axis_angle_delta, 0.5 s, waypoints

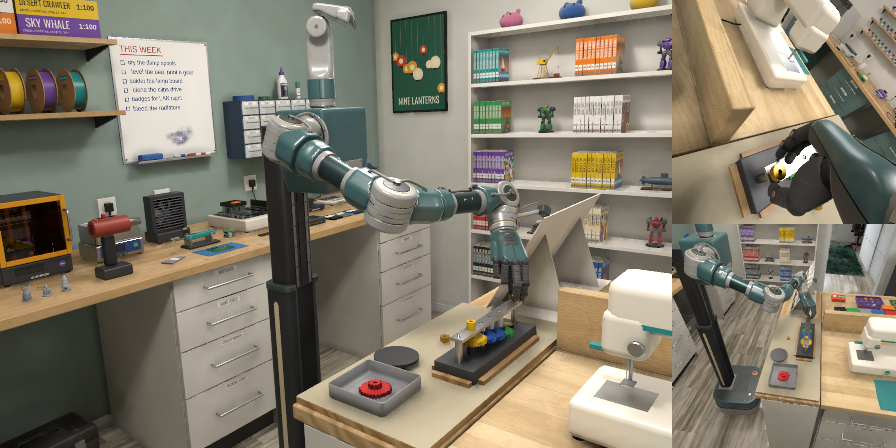R 565 18 121, -1 0 -100, 56 -83 0, 33, tips 15 23 124, 24 70 126, 6 71 125, -10 41 64, -22 39 57. Base. Camera 990 -1192 550, -59 78 -20, 80 60 -5

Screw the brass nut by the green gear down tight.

position: 0.1 -0.2 0.1; rotation: 0.01 0.01 1.00 56.9; gripper: 3.3; thumb: 0.0 0.0 0.0; index: 0.0 0.0 0.0; middle: 0.0 0.0 0.0; ring: 0.0 0.0 0.2; little: 0.0 0.0 0.2
base: 0.0 0.0 0.0
